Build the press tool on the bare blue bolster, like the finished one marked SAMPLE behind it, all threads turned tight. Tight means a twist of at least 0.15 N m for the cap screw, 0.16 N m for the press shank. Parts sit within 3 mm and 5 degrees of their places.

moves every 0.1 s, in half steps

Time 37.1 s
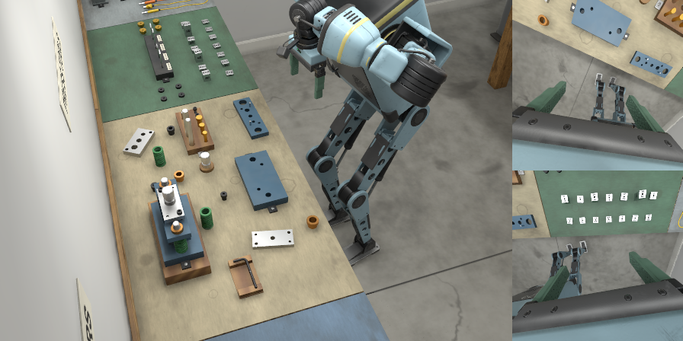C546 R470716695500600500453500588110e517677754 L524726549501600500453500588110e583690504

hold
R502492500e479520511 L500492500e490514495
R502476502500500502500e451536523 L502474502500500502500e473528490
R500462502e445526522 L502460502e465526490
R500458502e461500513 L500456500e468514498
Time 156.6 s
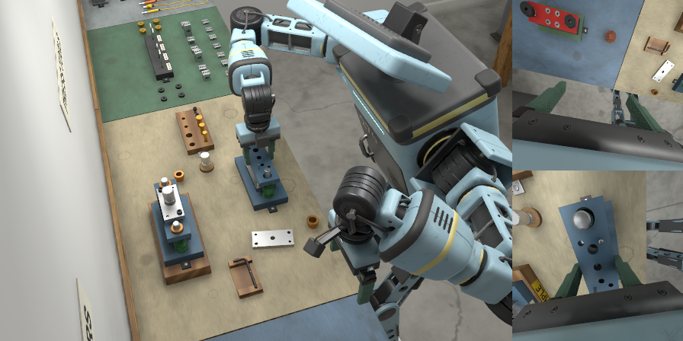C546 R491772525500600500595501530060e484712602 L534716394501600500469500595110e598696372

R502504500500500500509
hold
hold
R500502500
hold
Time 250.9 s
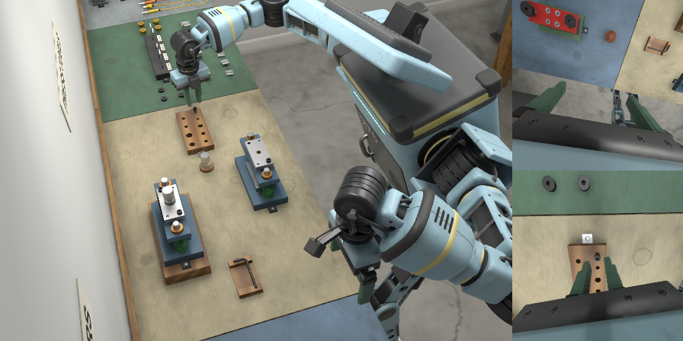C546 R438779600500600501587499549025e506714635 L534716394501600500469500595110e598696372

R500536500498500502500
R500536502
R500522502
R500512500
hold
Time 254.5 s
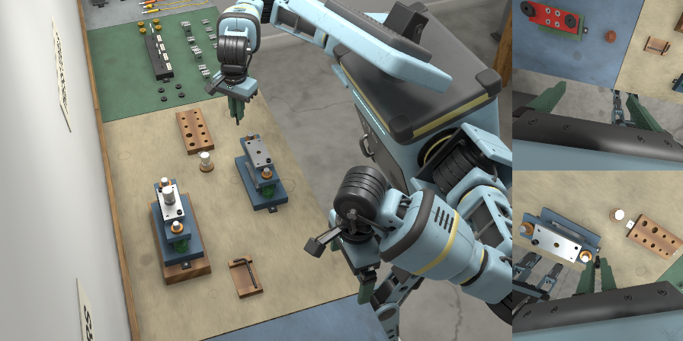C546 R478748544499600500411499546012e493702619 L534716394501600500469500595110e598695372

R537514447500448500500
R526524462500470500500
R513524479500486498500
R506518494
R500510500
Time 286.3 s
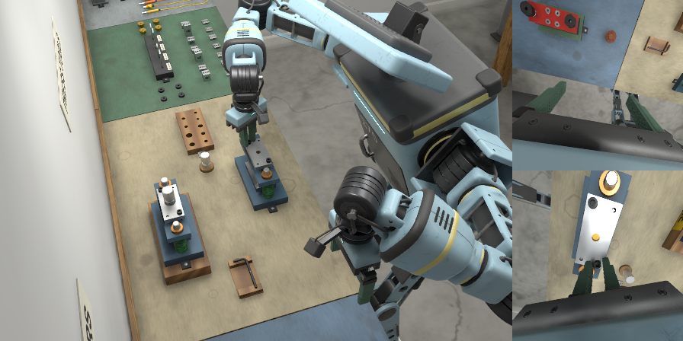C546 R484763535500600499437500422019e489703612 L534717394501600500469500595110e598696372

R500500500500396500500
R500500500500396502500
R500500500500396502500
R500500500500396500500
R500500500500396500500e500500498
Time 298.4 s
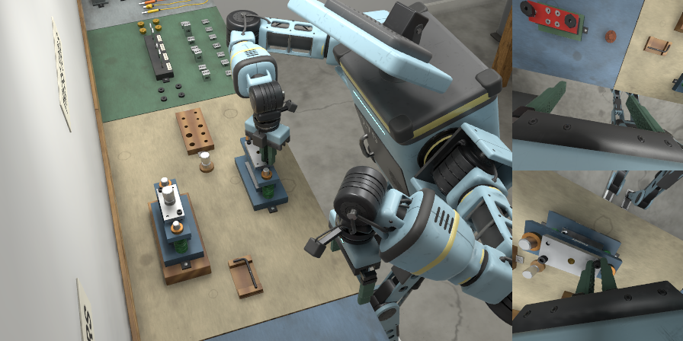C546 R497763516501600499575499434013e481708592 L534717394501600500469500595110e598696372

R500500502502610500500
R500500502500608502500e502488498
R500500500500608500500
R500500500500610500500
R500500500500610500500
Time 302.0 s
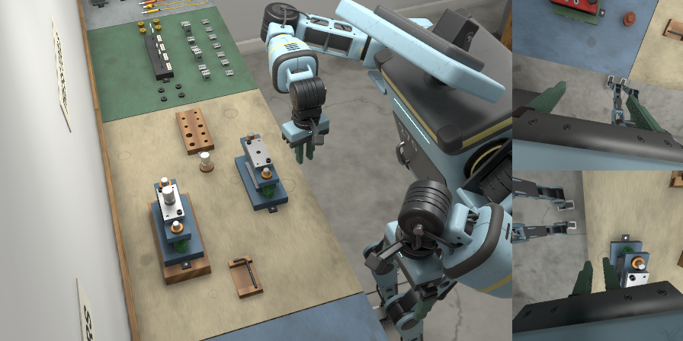C546 R521755508500600500413500451020e506700585 L556716386501600500470500595110e620696364

hold
hold
hold
hold
hold
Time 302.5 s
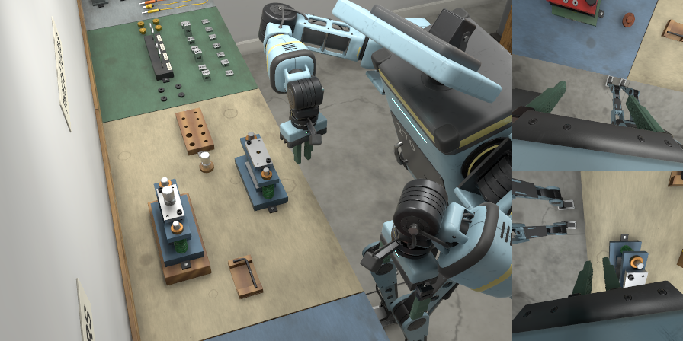C546 R520755509500600500413500451020e505700585 L555716386501600500470500595110e619696364

hold
hold
hold
R495502488500488502496
R486506475498470506500
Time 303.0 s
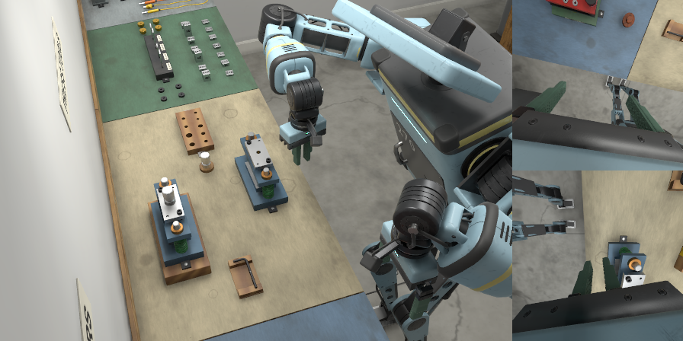C546 R519756507499600500416499446016e505700584 L555716386501600500470500595110e619696364

R477510461499446510500
R473512450501424514500
R468512442503414516500
R468514440505410518500e493502452
R466516440507410520500e497496448
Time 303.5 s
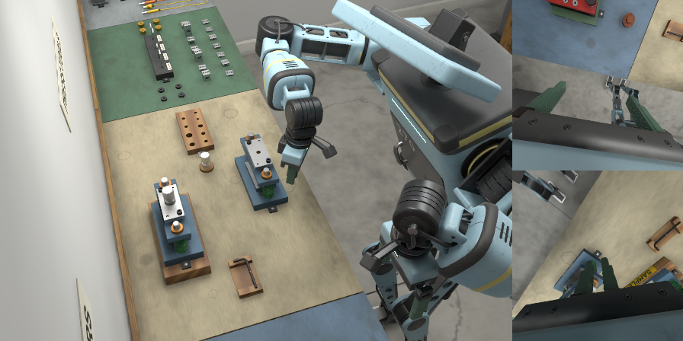C546 R511759492487599496475493403016e503702572 L555716386501600500470500595110e619696364

R466516440509410519500
R466516440511412519500
R466518438513412521500
R466520438517412521500
R468520438520412523500
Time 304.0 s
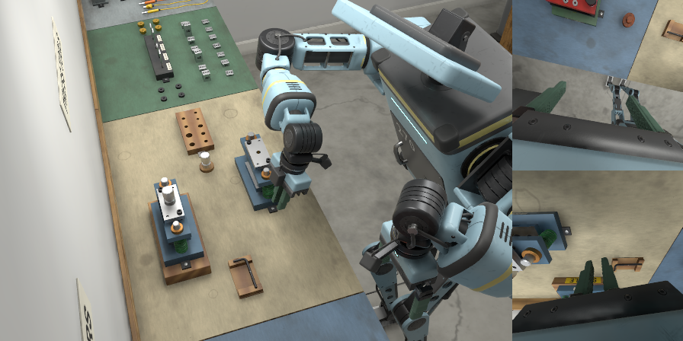C546 R502764476473596492555509417016e503703557 L555717386501600500470500595110e619696364

R468522438522416523500e508494443
R466522440524416523500
R466524440526416524500
R466528440528418524500
R468532440530422526500
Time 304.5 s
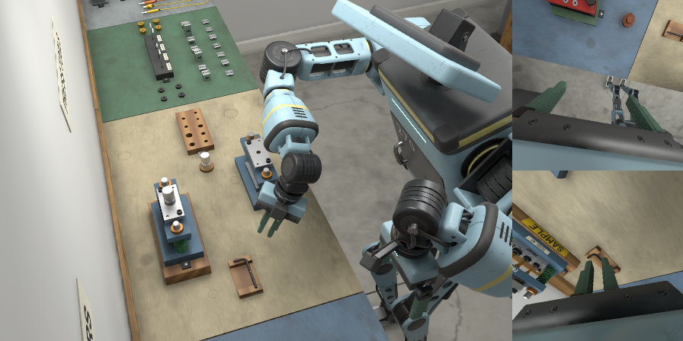C546 R493771459459591488591538483016e506703542 L555716386501600500470500595110e619696364

R468536444532426526500
R475540452525440520500
R482542463517460513500
R489534479509480507500
R495522492
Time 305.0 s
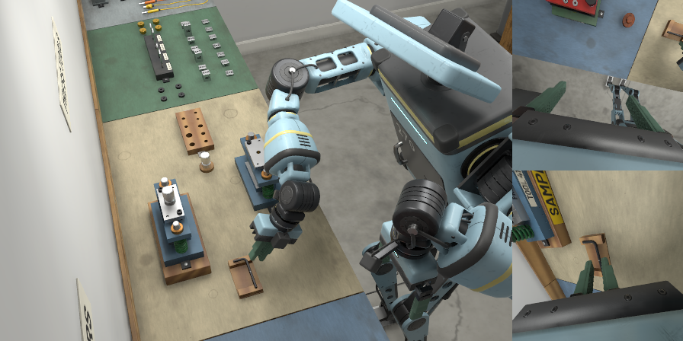C546 R488781449452586485582550526016e510708530 L555717386501600500470500595110e619696364

R498510500500500500500
R500504500
hold
hold
hold
R494512498
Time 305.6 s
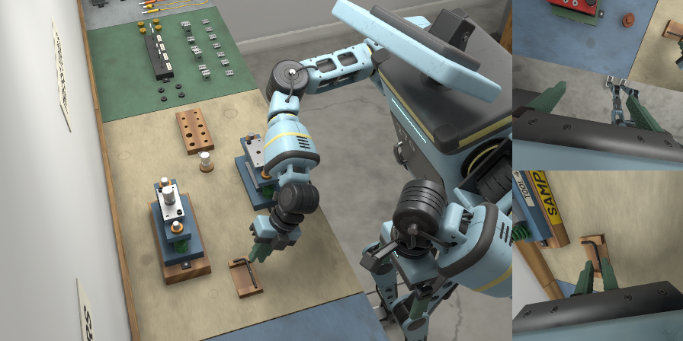C546 R488782449452587485583550526016e510709530 L555716386501600500470500595110e619696364

R486526495
R482536493
R484534493
R488526495
R492516499
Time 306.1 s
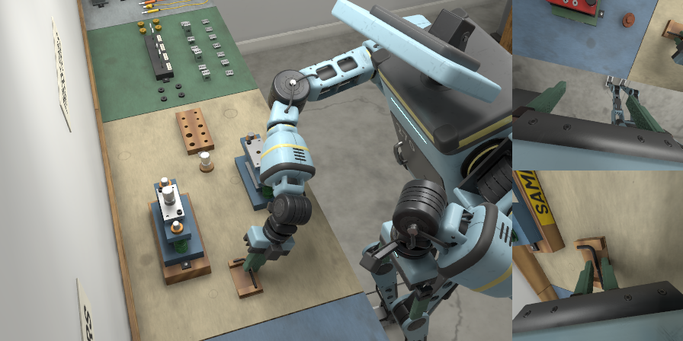C546 R484790447452587485583550526016e511715528 L555717386501600500470500595110e619696364

hold
R500502500
R500500498500500500484
hold
R500500500
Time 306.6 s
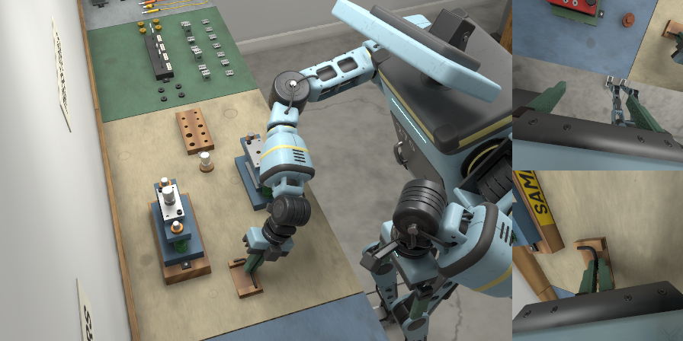C546 R484791447452587485583550526005e511716528 L555716386501600500470500595110e619696364

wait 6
R498500500
hold
hold
hold
R500480502
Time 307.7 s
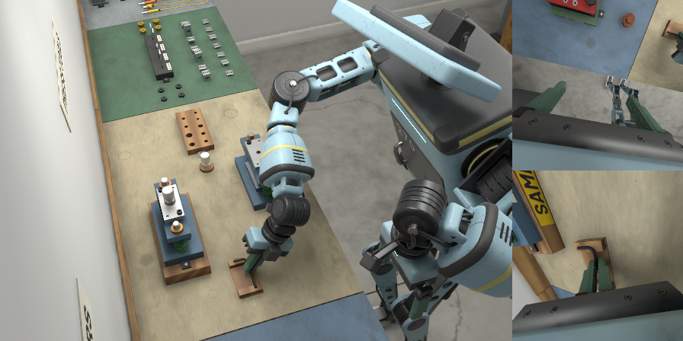C546 R483791447452587485583550526005e511716528 L555717386501600500470500595110e619696364

R502458506500500496500e495466512
R505442522497502486500
R508440538494508474500
R511440549494510464500
R516444557493512458500
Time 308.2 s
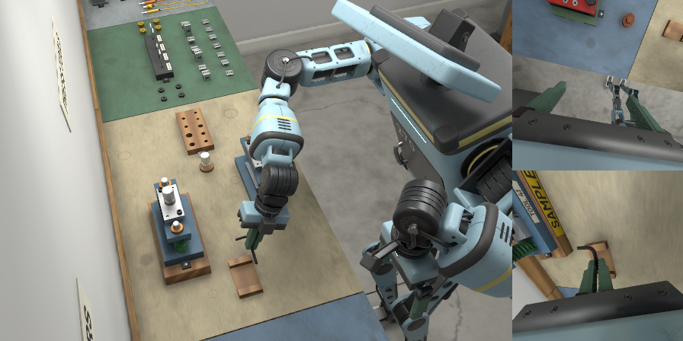C546 R485775456470594484593533519005e507707538 L555716386501600500470500595110e619696364

R518448563493512454500
R520450565495514452500
R518454565497514452500
R518456565497514454500
R518458567499514452500
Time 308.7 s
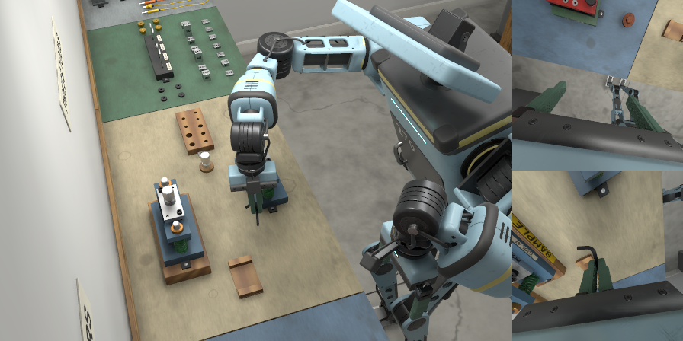C546 R490762474509598482599491506005e503706557 L555717386501600500470500595110e619696364

R521460569501512452500
R519462569503512452500
R519462569503514452500
R519464569505514452500
R517468569507512449500
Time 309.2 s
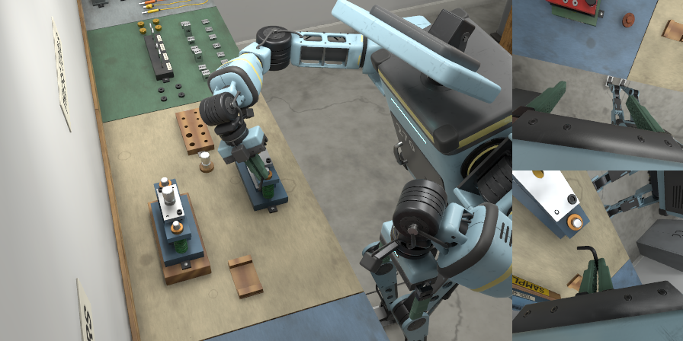C546 R495752492549585481586449493005e502709571 L555716386501600500470500595110e619696364

R517474569507510449500
R516482567507510453500
R512498555506506466500e504516530
R509514540505504478500
R505520520503502490500
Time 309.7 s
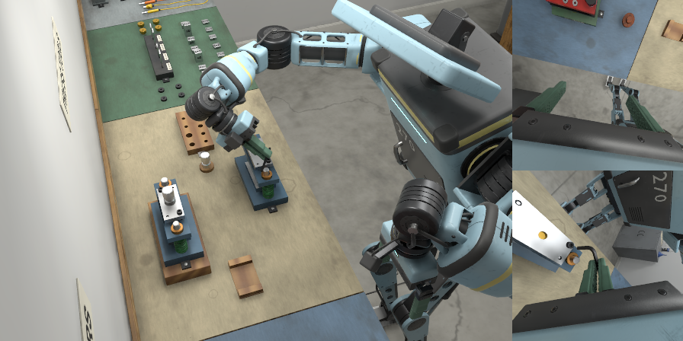C546 R498750507573566481564425484005e503714580 L555716386501600500470500595110e619696364

R503518508502500496500
R500512502
hold
hold
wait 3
R498506498
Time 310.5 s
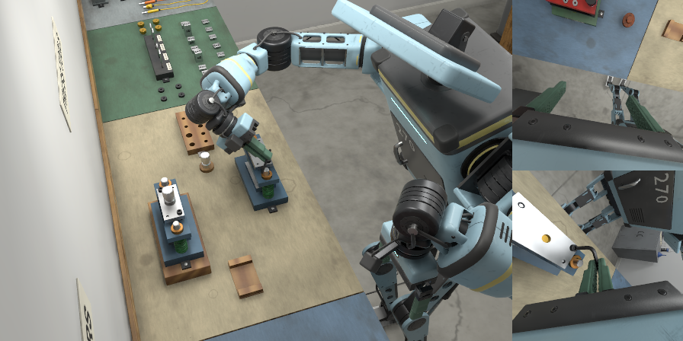C546 R498753508573566481564425484005e503716580 L555717386501600500470500595110e619696364

R496514498
R496516500
R498512500500502502500
R500506500500508502500
R498506498500516500500
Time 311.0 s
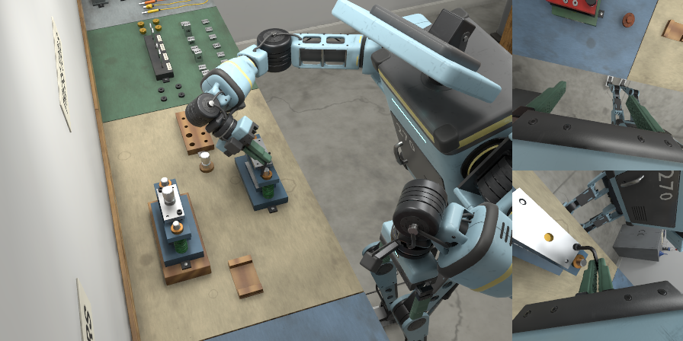C546 R497755507572566480564425482005e503717581 L555716386501600500470500595110e619696364

R496504498498522500500
R494504500498526500500
R492504501500528500500
R492504501500526500500
R494504500500516502500
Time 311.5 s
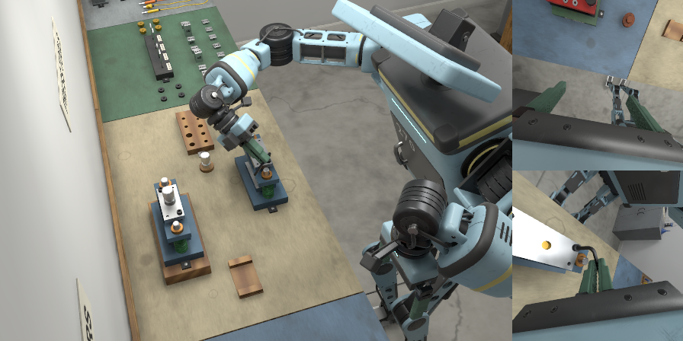C546 R496755507566566464557424468005e505718589 L555717386501600500470500595110e619696364

R498504500500506502500
R498502498
hold
hold
R494502500498516500500
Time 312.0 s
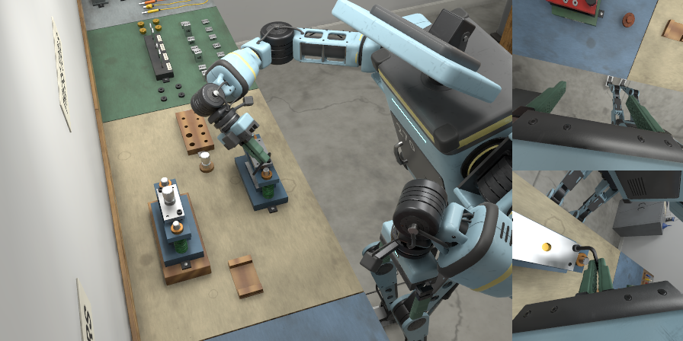C546 R496755507565566462556425466005e506718590 L555716386501600500470500595110e619696364

R488502501498532500500
R488502503498538502500
R488502503500536502500
R492502503500522502500
R496502500
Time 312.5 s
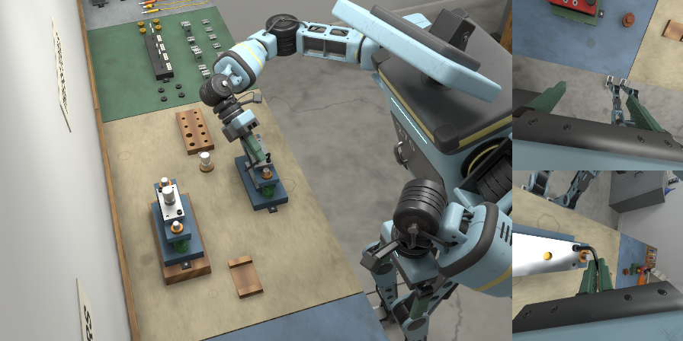C546 R493755508552566446546425452005e510718601 L555716386501600500470500595110e619696364

hold
hold
R494502500498516500500e509492519
R490502505498532500500
R488502507498538502500
R490502507500536502500
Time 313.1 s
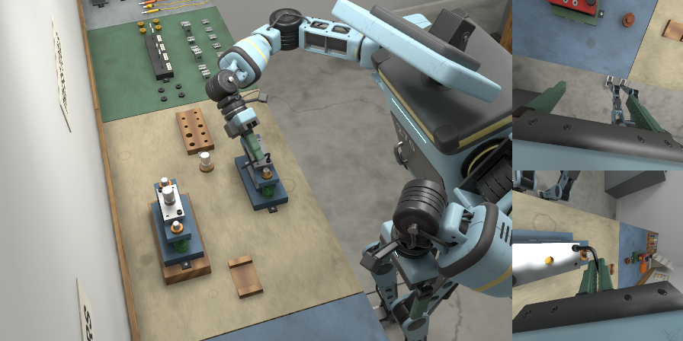C546 R492755509541565437536424445005e513717607 L555716386501600500470500595110e619696364

R492502505500522500500
hold
hold
R496502502500516502500
R492502507500532502500
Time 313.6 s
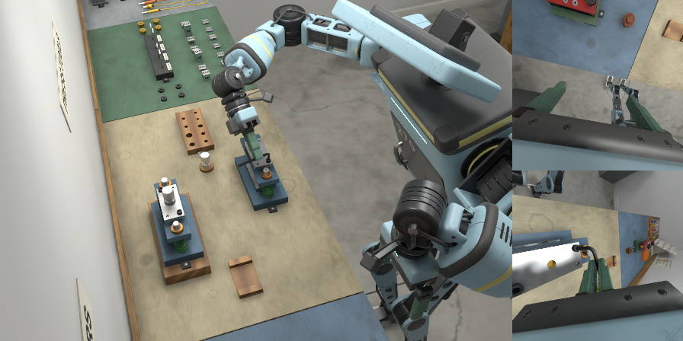C546 R491755510532566432528425440005e516716612 L555717386501600500470500595110e619696364

R491502509500536502500
R493502509500534500500
R494502504500522500500
hold
hold
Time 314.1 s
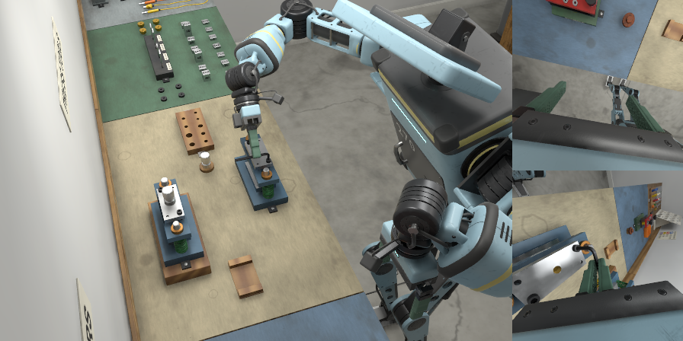C546 R490755511515566426513424436005e520715618 L555716386501600500470500595110e619696364

R502500498498496506500
R504500498495492508500
R502500500488494503500
R498500504480498497500
R498500506476498494500
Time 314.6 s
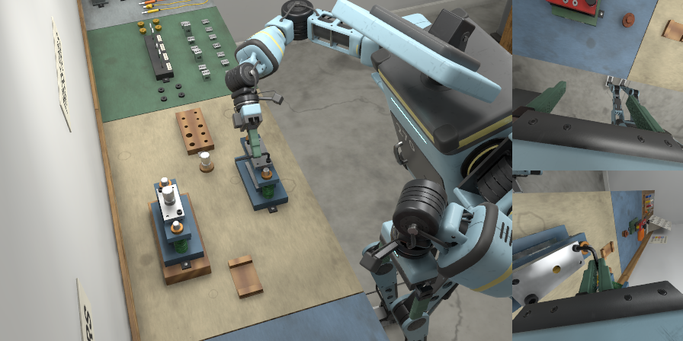C546 R490755512517559421517420443005e522718620 L555716386501600500470500595110e619696364

R498502506476500494500
R498500502484500497500
R498500502494502498500
R498500502500514500500
R496500506500528500500
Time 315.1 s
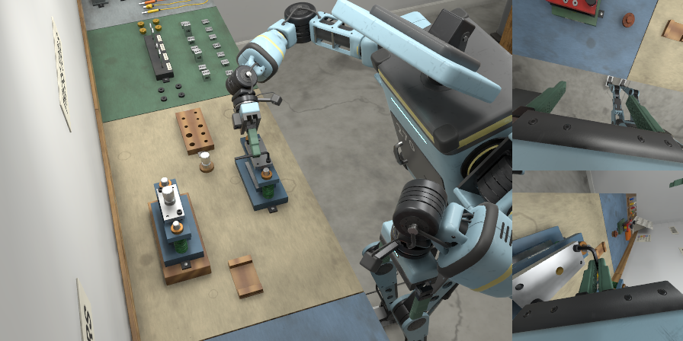C546 R490755513515549414512413452005e525721623 L555716386501600500470500595110e619696364

R497500508500534500500
R497500510500536500500
R499500510500536500500
R499500510500534498500
R501500510500532498500
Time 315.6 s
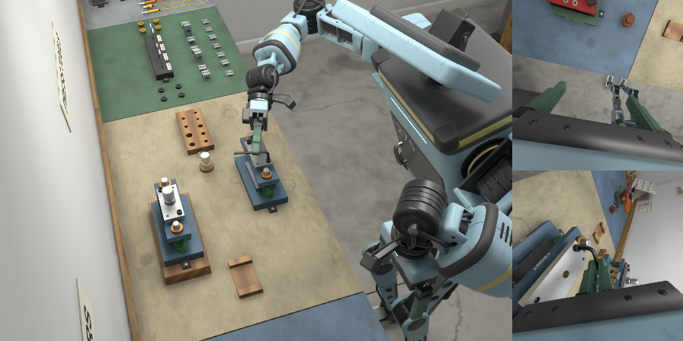C546 R489755515487549414498413451005e532717630 L555716386501600500470500595110e619696364

R501500510502532498500e515476513
R503500510500530496500
R503500510500526496500
R503500510500526496500
R505500510500530496500
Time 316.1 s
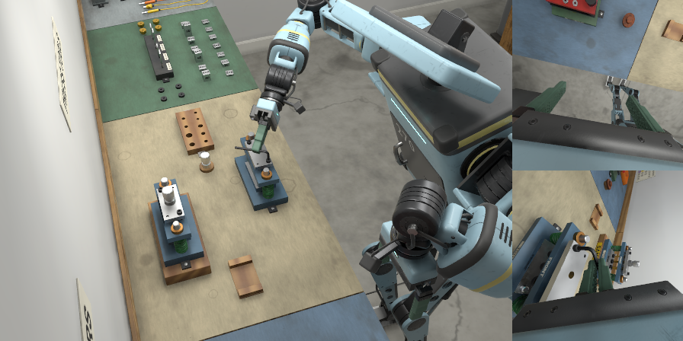C546 R489755517467549419486413453005e535715633 L555717386501600500470500595110e619696364

R505500512500534496500
R503498508500524498500
hold
R500498502498504496500
hold
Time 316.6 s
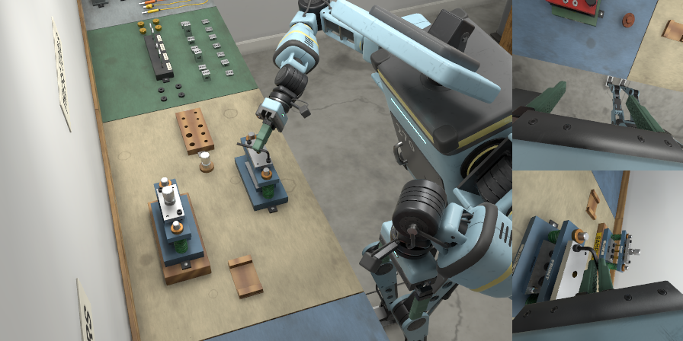C546 R489755518455549425479413456005e536718633 L555717386501600500470500595110e619696364

hold
R502498498500496500500
R500496496500490502500
R500490496500492502500
R500484498502496500500
